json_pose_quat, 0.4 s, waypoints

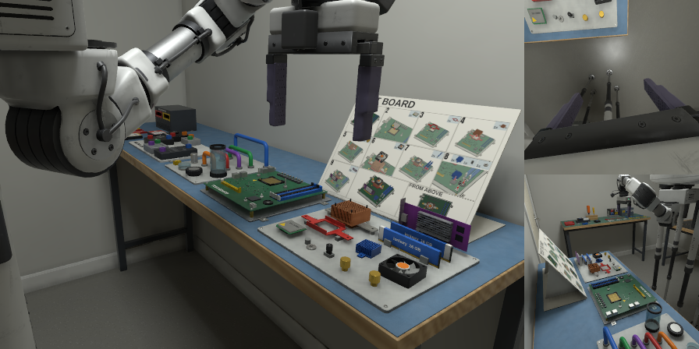R 429 -240 285, 0 0 -100, 0 -100 0, 110. Base. Camera 85 -510 353, 66 69 -29, 72 -69 1
{"arm": {"position": [0.429, -0.240, 0.285], "rotation": [0.000, -1.000, 0.000, 0.000], "gripper": 0.110}, "base": [0.000, 0.000, 0.000]}

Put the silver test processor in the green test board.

{"arm": {"position": [0.428, -0.241, 0.285]}, "base": [0.017, 0.063, -0.088]}
